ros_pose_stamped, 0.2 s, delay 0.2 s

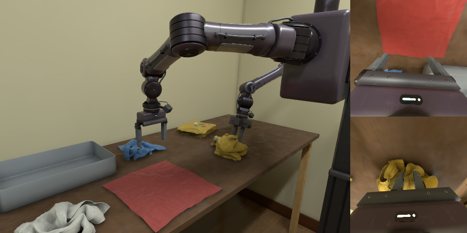R 420 -128 849, 0 26 -97, -100 0 0, 26. L 484 406 951, 0 0 -100, 0 100 0, 110. Base. Camera -202 935 1271, 70 -67 -25, -69 -73 2
right_pose: {position: {x: 0.4200, y: -0.1283, z: 0.8490}, orientation: {x: -0.700, y: 0.702, z: 0.093, w: 0.091}}
right_gripper: {position: 0.0258}
left_pose: {position: {x: 0.4841, y: 0.4057, z: 0.9509}, orientation: {x: 0.000, y: -1.000, z: 0.001, w: 0.001}}
left_gripper: {position: 0.1100}
base: {forward: 0.0000, left: 0.0000, turn_left: 0.000}

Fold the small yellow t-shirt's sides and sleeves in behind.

right_pose: {position: {x: 0.4195, y: -0.1287, z: 0.8489}, orientation: {x: -0.700, y: 0.702, z: 0.093, w: 0.090}}
right_gripper: {position: 0.0079}
left_pose: {position: {x: 0.4840, y: 0.4054, z: 0.9510}, orientation: {x: 0.000, y: -1.000, z: 0.001, w: 0.001}}
base: {forward: -0.0001, left: 0.0000, turn_left: 0.000}
